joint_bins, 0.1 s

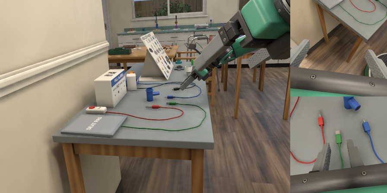R joints 63 30 -76 122 -155 95 78, 578 -65 88, 70 1 -71, 2 -100 0, 32. L joints -19 66 59 115 -70 89 -35, 428 507 301, 57 -53 -63, -74 -66 -11, 110. Torso joints 606. Base. Camera 453 938 384, 27 -91 -32, -96 -26 -6

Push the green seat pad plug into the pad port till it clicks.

127 127 127 121 126 122 126 59 128 128 128 128 128 128 128 255 128 128 128 128
